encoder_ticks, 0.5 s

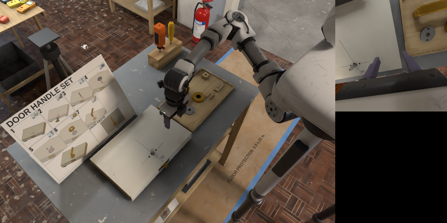R joints 20 105 -82 126 -74 86 98, 507 271 104, 0 1 -100, 16 -99 -1, 64. Torso joints 608. Base. Camera 92 652 926, 45 -38 -81, -64 -77 0
2276,3242,1110,3484,1206,3032,3160,64,608,0,0,2048

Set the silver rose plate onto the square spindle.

2512,3195,1105,3573,1165,3044,3011,64,608,0,0,2048
